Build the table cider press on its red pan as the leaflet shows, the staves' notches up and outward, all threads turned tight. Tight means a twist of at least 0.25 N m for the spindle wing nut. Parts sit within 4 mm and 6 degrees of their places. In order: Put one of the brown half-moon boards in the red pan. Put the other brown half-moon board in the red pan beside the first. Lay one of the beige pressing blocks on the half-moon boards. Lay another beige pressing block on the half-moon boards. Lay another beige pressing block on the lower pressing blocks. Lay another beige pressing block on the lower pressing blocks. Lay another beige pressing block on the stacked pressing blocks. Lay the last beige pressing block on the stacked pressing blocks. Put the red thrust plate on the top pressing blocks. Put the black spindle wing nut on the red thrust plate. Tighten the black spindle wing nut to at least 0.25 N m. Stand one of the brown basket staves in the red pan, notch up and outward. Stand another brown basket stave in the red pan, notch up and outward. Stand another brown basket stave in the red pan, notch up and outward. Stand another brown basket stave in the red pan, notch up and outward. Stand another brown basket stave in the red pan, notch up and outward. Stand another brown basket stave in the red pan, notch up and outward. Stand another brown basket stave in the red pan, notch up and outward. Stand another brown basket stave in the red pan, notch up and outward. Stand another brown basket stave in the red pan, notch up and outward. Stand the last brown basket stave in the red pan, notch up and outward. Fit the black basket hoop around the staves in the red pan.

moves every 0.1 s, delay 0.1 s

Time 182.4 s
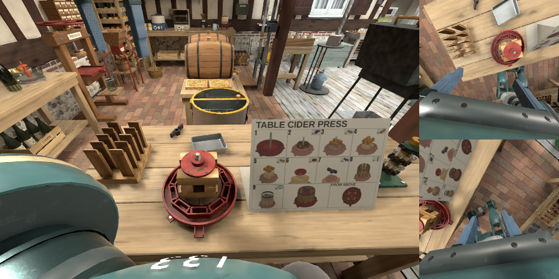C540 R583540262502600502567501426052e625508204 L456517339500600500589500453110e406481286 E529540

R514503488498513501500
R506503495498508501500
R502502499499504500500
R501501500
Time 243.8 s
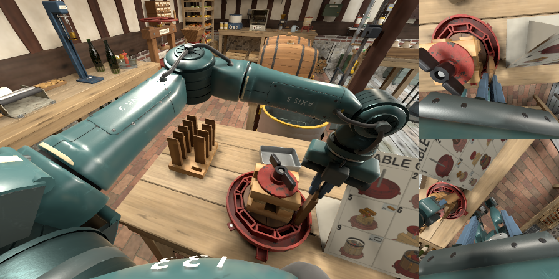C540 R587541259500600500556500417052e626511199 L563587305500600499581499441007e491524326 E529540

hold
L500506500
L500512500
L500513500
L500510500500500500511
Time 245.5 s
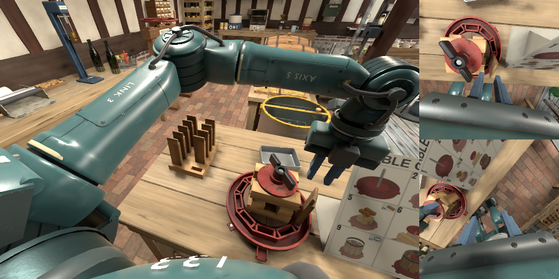C540 R587541259500600500556500417052e625511200 L557573310500600500593500464026e482516329 E529540

L457489533500471500500e454489512
L457493533500473501500
L458496534500474501500
L457499535500475501500
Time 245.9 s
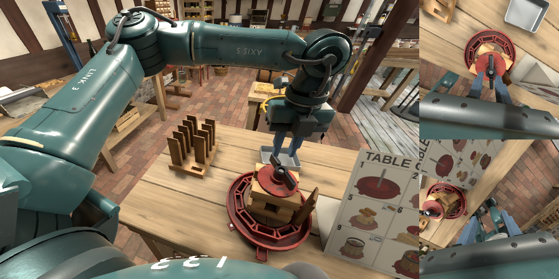C540 R587541259500600500556500417052e625511200 L539568324500600500600500506026e462513333 E529540

L457500534500475500500
L456501534500475500500e456502500
L456503534500475501500e459502498
L457505534500475501500e462505497
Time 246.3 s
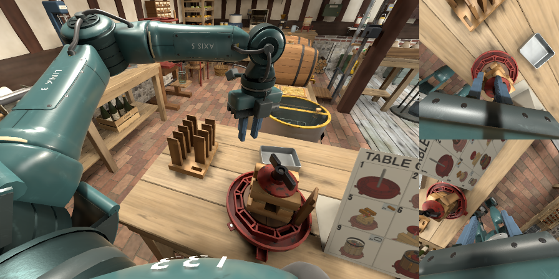C540 R587541259500600500556500417052e626511199 L520568339501600500591499542026e443514333 E529540

L458508534500475500500e464508496
L458512534500474500500e465509494
L459514533500473501500
L462519530500471501500
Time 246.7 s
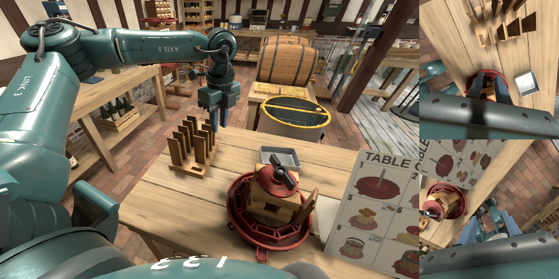C540 R587541259500600500556500417052e626511199 L502573353501600500568500573026e428518331 E529540

L466524526500471501500
L478523517500477500500
L489519509500484500500
L496511503500492500500
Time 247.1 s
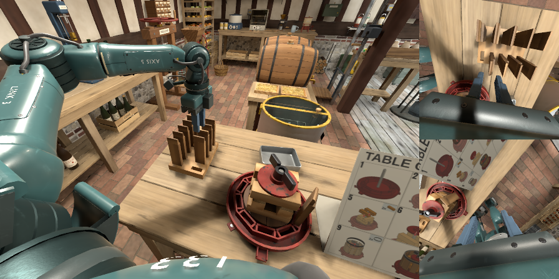C540 R587541259500600500556500417052e626511199 L490582362500600500536500593026e422523330 E529540

hold
hold
hold
L501500500
hold
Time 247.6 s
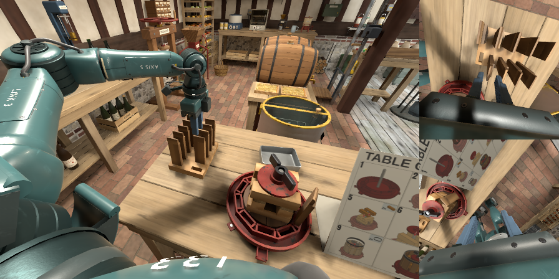C540 R587541259500600500556500417052e626511199 L489584363500600500532500595026e421523330 E529540

hold
hold
L501507500501500501500
L502515500
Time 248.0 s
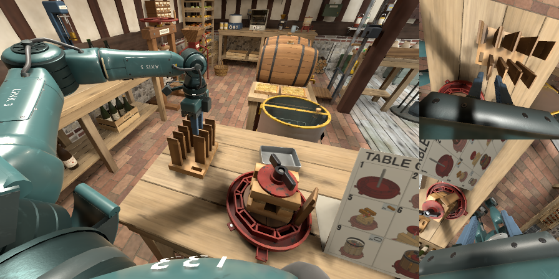C540 R587541259500600500556500417052e626511200 L489585363500600500532500595026e422524330 E529540

L502520500
L501520500
L500518500
L500513500500500500500
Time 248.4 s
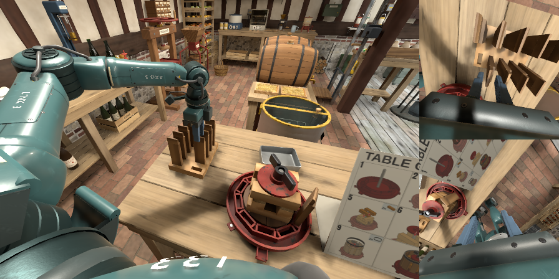C540 R587541259500600500556500417052e626511199 L490593363499600500532500595026e423527331 E529540

L500507500
hold
hold
L500500500500500500474
hold
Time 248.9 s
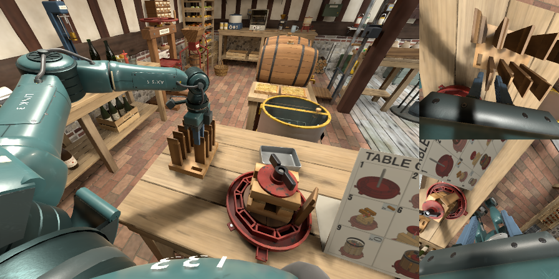C540 R587541259500600500556500417052e626511199 L490595363499600500533500595026e423527331 E529540

hold
hold
hold
hold
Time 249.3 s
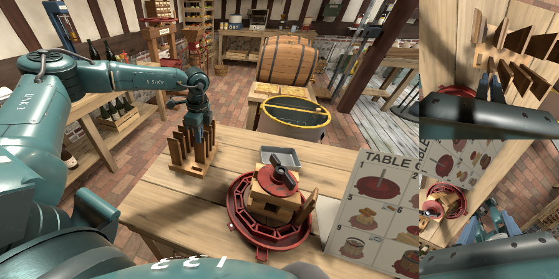C540 R587541259500600500556500417052e626511199 L490595363499600500533500595007e423527331 E529540

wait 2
L500490500
L500478500e500489498
L500467500
L501461499500501500500
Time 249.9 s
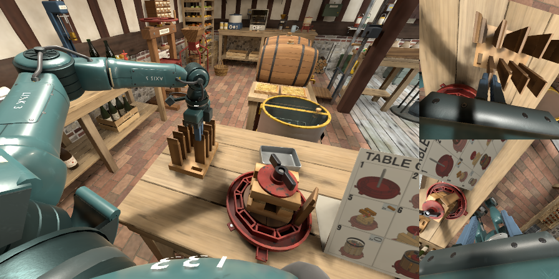C540 R587541259500600500556500417052e626511199 L490589363499600500532500595007e423524331 E529540

L504455495500505500500
L509451490500511500500
L516452482500518500500
L522456476500525500500e515479499
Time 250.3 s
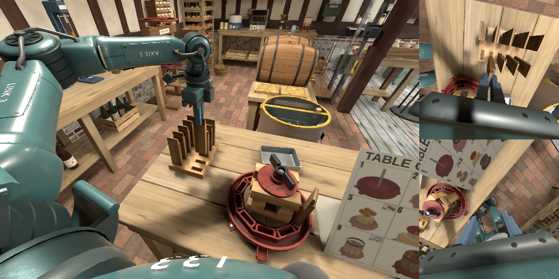C540 R587541259500600500556500417052e626511199 L493569360499600501543500590007e425517330 E529540

L526463471500530500500e519480500
L529467469500533500500e521482500
L530472467500534500500
L530475467500534500500
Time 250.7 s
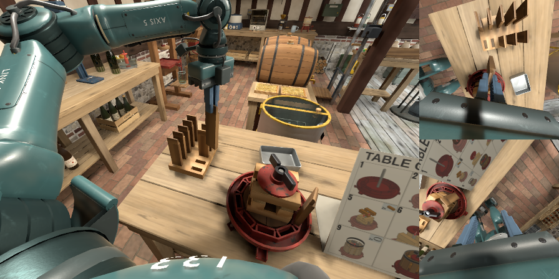C540 R587541259500600500556500417052e626511199 L504553347500600501578500562007e433509330 E529540

L530478467500534500500
L531481466499535500500
L531483466499535500500
L530485467500534500500e530489497
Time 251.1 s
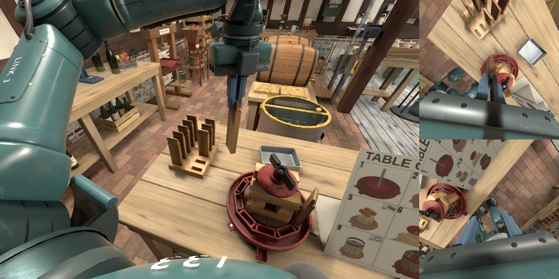C540 R587541259500600500556500417052e626511200 L517544333500600501599500515007e446505330 E529540

L530486467500534499500e531489496
L530487467500535499500e533493496
L530489466499535500500e535495495
L530490466499534500500e536496493
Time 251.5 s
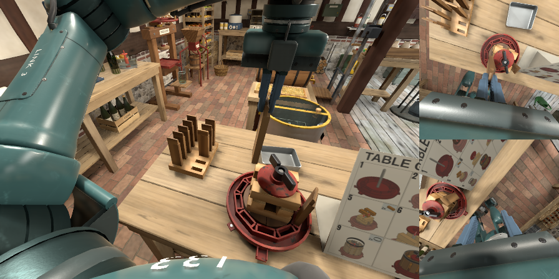C540 R587541259500600500556500417052e626511199 L531538318500600501593500464007e460501328 E529540

L531491467500534500500e536496491
L530493467500535499500e536496488
L530495466500535499500e533490483
L529499468500533500500e531492482
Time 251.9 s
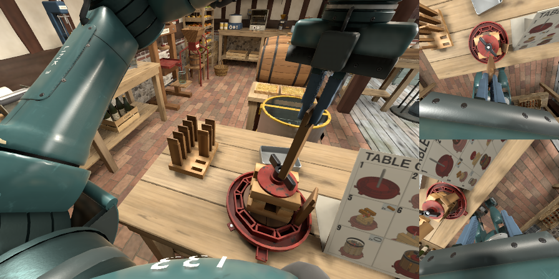C540 R587541259500600500556500417052e625511199 L544535304500600500563500422007e475498323 E529540

L524512474500527500500e527502490
L517527481500520499500e519512499
L509541491500511499500e510518507
L503550497e503522511
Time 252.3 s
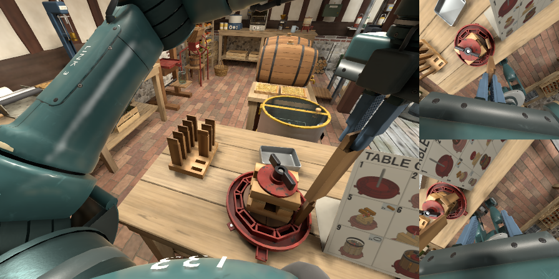C540 R587541259500600500556500417052e625511199 L553542294500600500531500405007e484502321 E529540

L500555500e501524512
L499555501e502524511
L500552500e503523509
L500548500e504522507
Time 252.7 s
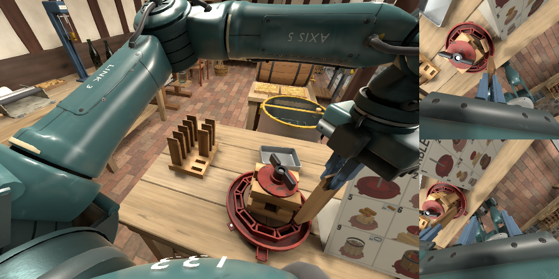C540 R587541259500600500556500417052e626511199 L553566294500600500530500405007e485512326 E529540

L500538500e503518505
L500525500
L500513499
hold
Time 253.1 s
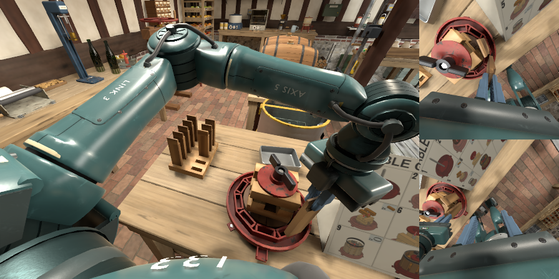C540 R587541259500600500556500417052e626511199 L553580294500600500530500405007e486518327 E529540

hold
hold
hold
L498503506
L496508511500499501500
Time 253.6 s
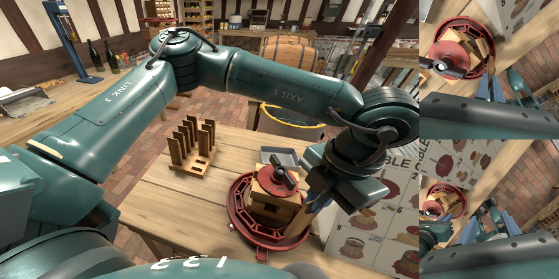C540 R587541259500600500556500417052e625511200 L553581294500600500530500405007e486519328 E529540

L497511509
L499510504
L500509501
L500508500
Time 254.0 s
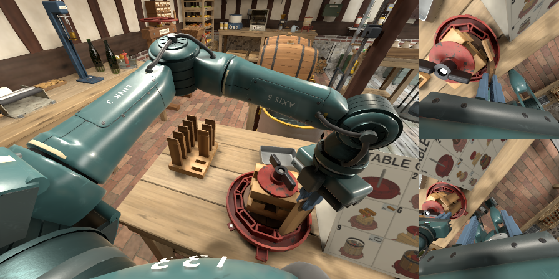C540 R587541259500600500556500417052e626511200 L552586297500600500531500405007e485521329 E529540

hold
hold
L500500500
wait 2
L500506500
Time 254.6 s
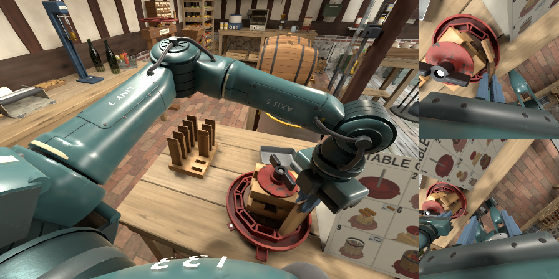C540 R587541259500600500556500417052e626511199 L552587297500600500531500405007e485522329 E529540

L500512500
L500513500
L499510500500500500511
L499506500
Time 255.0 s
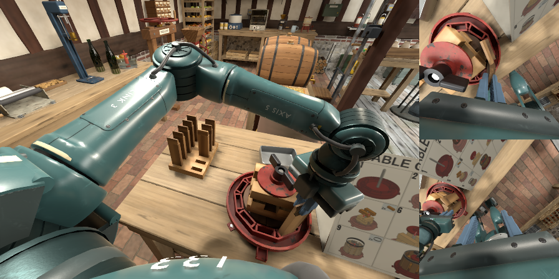C540 R587541259500600500556500417052e626511199 L552591297499600500531500405007e486524329 E529540

hold
hold
hold
hold
L500489500
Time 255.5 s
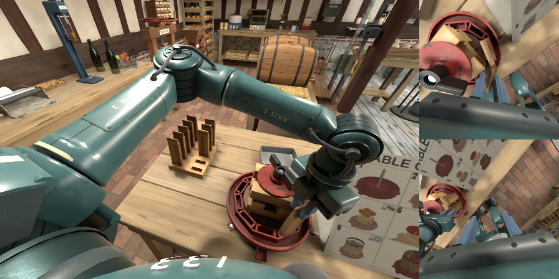C540 R587541259500600500556500417052e626511199 L552592297500600500531500405018e486524329 E529540

L500475500
L501461501
L500455502500498500508
L495460507500487500500e490477497
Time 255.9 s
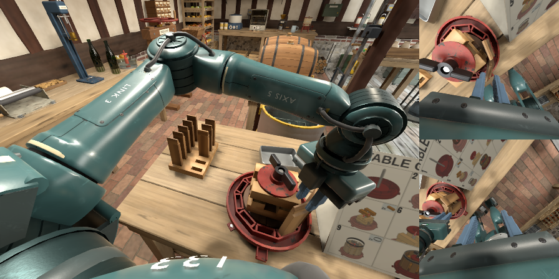C540 R587541259500600500556500417052e626511199 L552578297500600500532500405023e484518328 E529540

L490471513500475500500e483479500
L483481522500469501500
L477486529500467501500
L473490535500466500500
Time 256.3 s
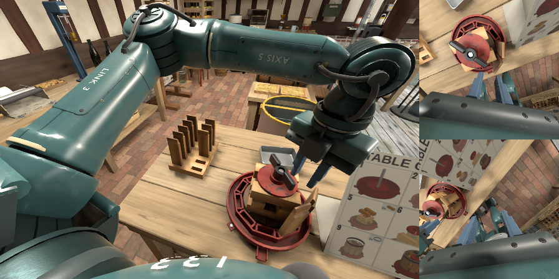C540 R587541259500600500556500417052e625511199 L545568306499600500568501427026e474511329 E529540

L470493538500467500500
L468496540500468501500e461497506
L468497542500467501500e462497504
L468499542500468500500e463500503
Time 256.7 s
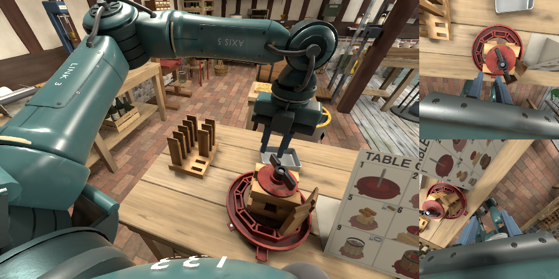C540 R587541259500600500556500417052e626511199 L532565323499600500595500468026e458510332 E529540

L468501542500469500500e465503502
L468503542500469500500e468504500
L468504542500469501500
L468506541500470501500
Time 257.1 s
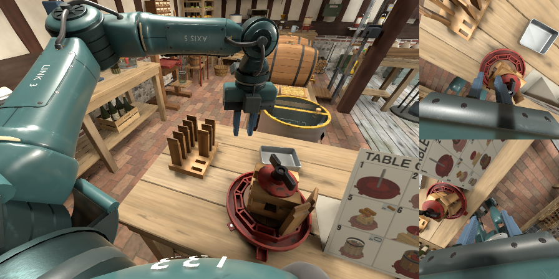C540 R587541259500600500556500417052e626511199 L518566341500600499599500514026e443511333 E529540

L468508541500469500500
L468510541501468500500
L469512540500468501500
L471515538500467501500e486505498
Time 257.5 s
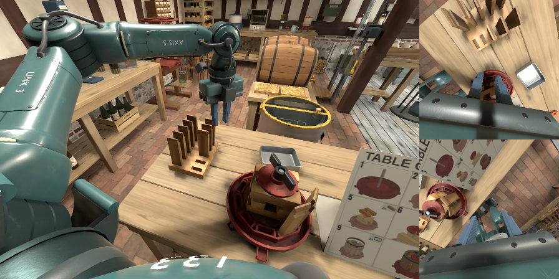C540 R587541259500600500556500417052e626511199 L504570358500600499581501558026e434515332 E529540

L473519535500467500500
L477522529501468500500
L482525523501471501500
L489522514500477501500
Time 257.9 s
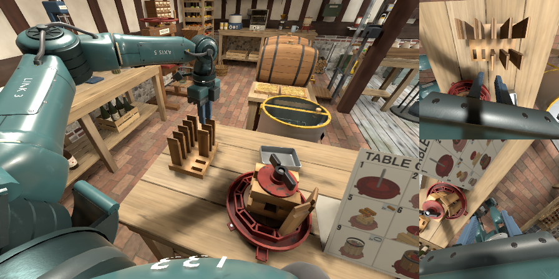C540 R587541259500600500556500417052e626511199 L494580371500600500546501589026e430519332 E529540

L496516507500485500500
L499509502500492500500
hold
L500500500
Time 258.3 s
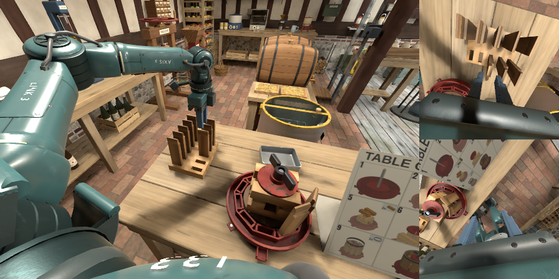C540 R587541259500600500556500417052e626511199 L493584372500600499532501595026e430521333 E529540

hold
hold
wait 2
L501512499501501500500
L501523499
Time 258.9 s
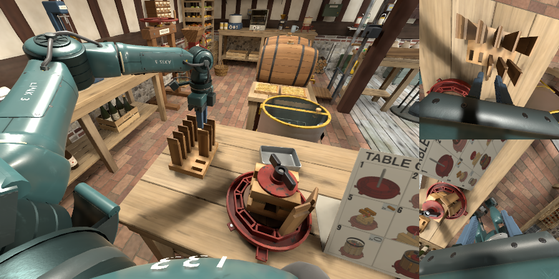C540 R587541259500600500556500417052e626511199 L493584373500600500532501595026e430521333 E529540

L500526499
L500520500501500500500
L500512499
hold
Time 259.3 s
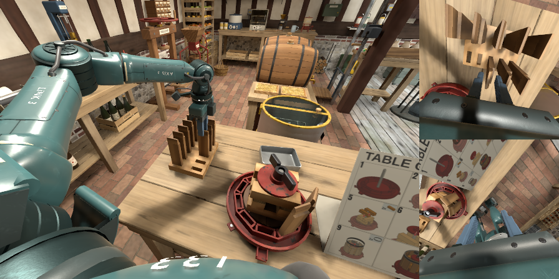C540 R587541259500600500556500417052e626511199 L493594372499600501533499594026e430525333 E529540

hold
L500500501500500500474
hold
hold
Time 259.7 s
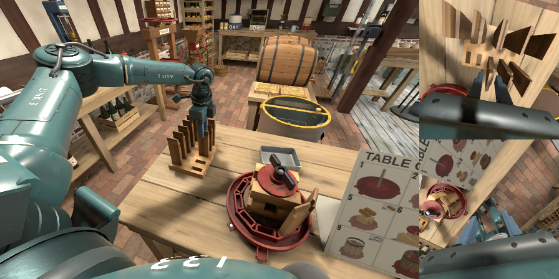C540 R587541259500600500556500417052e626511199 L493595372500600501533499594017e430525333 E529540

hold
hold
hold
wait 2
L500490500
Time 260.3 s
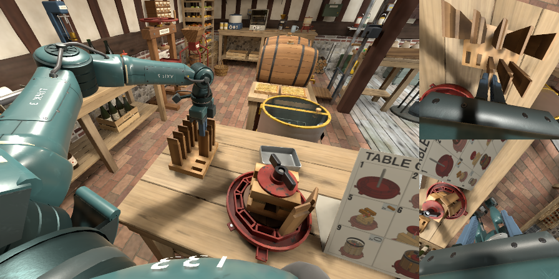C540 R587541259500600500556500417052e626511199 L493595372499600501533499594007e430525333 E529540

L500479500
L500468500e500485497
L500461500
L500453500
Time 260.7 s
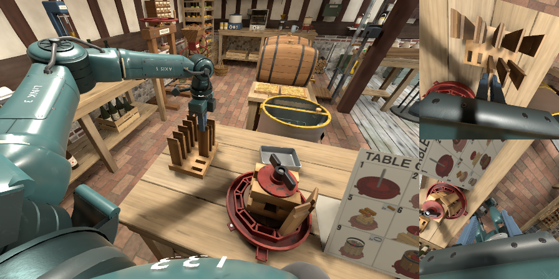C540 R587541259500600500556500417052e626511199 L493585372500600501533499594007e430520332 E529540

L500448500
L501445500
L502446499
L505448497500503500500e510478494
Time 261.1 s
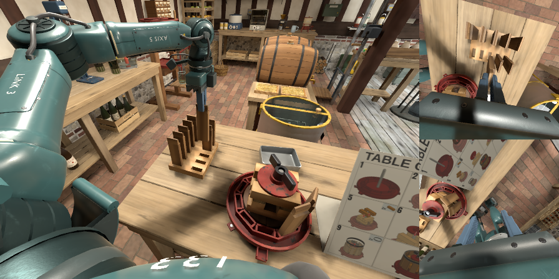C540 R587541259500600500556500417052e626511199 L493562372500600501533499594007e431512330 E529540

L511451493500506500500e515477494
L523462484500510501500
L535474476500515500500
L541483472500518500500
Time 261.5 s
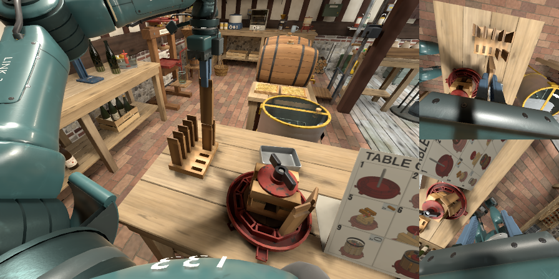C540 R587541259500600500556500417052e626511200 L500544367499600501544500590007e439504329 E529540

L541488471500519500500
L541492471499519500500
L541495471499519499500
L542497471500519499500e531493496
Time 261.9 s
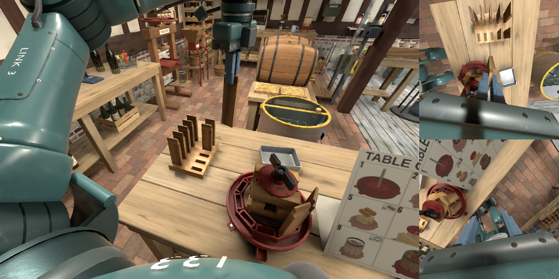C540 R587541259500600500556500417052e626511200 L518539355499600500567500574007e452501328 E529540

L542498471500519500500e533493494
L541498471500519500500
L541500471499519500500
L541503471499518500500
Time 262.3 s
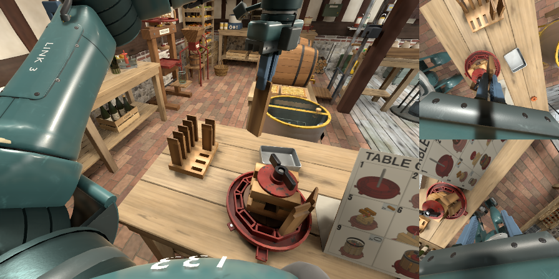C540 R587541259500600500556500417052e625511200 L536538343499600500585500552007e467499326 E529540

L541504471500518499500
L541505471500519499500
L541507472500519500500
L542512472500519500500
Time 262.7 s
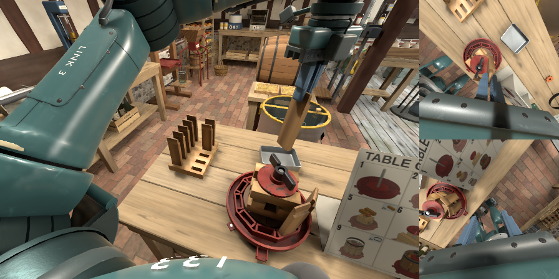C540 R587541259500600500556500417052e626511200 L554540330500600500596501527007e483501321 E529540

L540517472500518499500
L532527477500514499500e527511488
L523538484500510500500
L512547492500505500500
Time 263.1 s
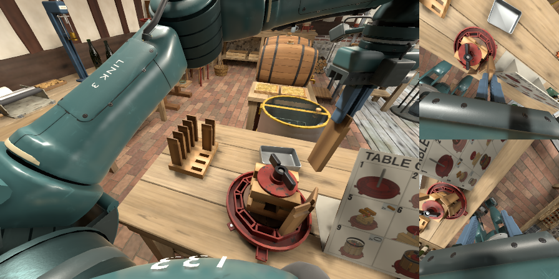C540 R587541259500600500556500417052e625511200 L569549320499600500600501503007e496507316 E529540

L504552497
L499552500
L499548500
L500538500
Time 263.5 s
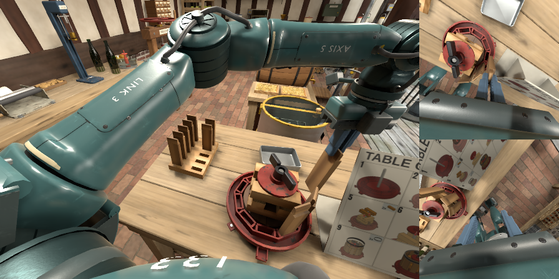C540 R587541259500600500556500417052e626511199 L571571318499600500600501500007e496516320 E529540

L500525500
L499513500
hold
hold
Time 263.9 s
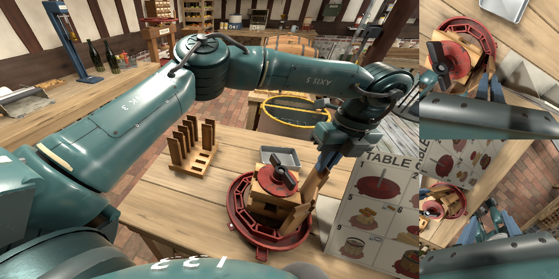C540 R587541259500600500556500417052e626511199 L571581318500600500600500500007e496520321 E529540

hold
hold
L494503500500501499500
L489506499
L490509499
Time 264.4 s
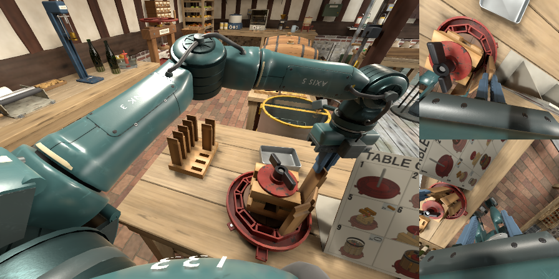C540 R587541259500600500556500417052e625511199 L569582318501600500600499499007e494520323 E529540

L496510500
L499510500
L500508500
L500504500
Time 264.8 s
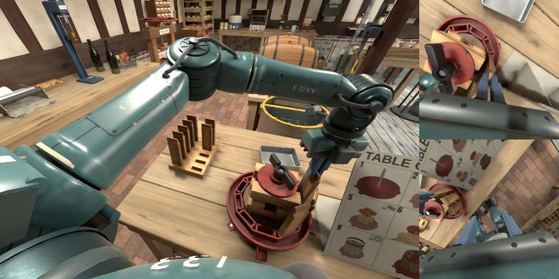C540 R587541259500600500556500417052e625511199 L568586318500600500600500499007e493521324 E529540

hold
hold
L500506500
L500512500
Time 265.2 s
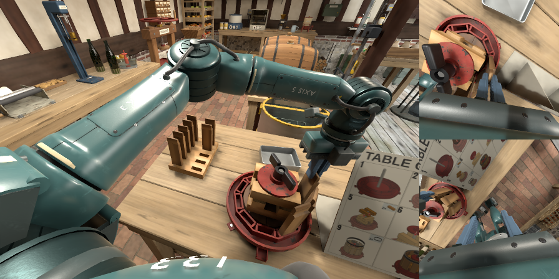C540 R587541259500600500556500417052e626511200 L568587318500600500600500499007e493522324 E529540

L500513500
L500510500500500500511
L500506500
hold
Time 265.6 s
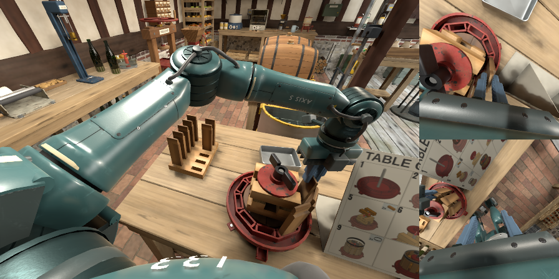C540 R587541259500600500556500417052e626511199 L568592318500600500600500499018e494524325 E529540

hold
hold
hold
L500487500e499489498
L499474501500498500500
